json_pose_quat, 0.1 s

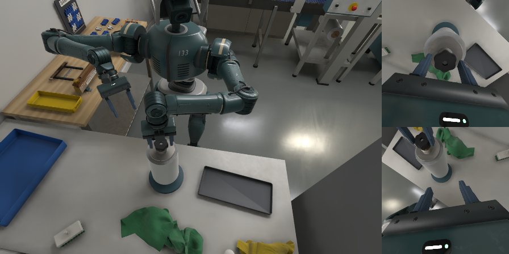R 416 -87 349, 38 47 -80, 76 -65 -2, 64. L 494 89 307, 0 0 -100, -44 90 0, 64. Base. Camera 855 284 938, -59 -14 -80, -27 96 3
{"right": {"position": [0.416, -0.087, 0.349], "rotation": [0.141, -0.861, -0.397, -0.284], "gripper": 0.064}, "left": {"position": [0.494, 0.089, 0.307], "rotation": [0.001, -0.225, 0.974, -0.002], "gripper": 0.064}, "base": [0.000, 0.000, 0.000]}

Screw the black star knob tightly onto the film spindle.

{"right": {"position": [0.416, -0.087, 0.350]}, "left": {"position": [0.495, 0.089, 0.307], "gripper": 0.024}}
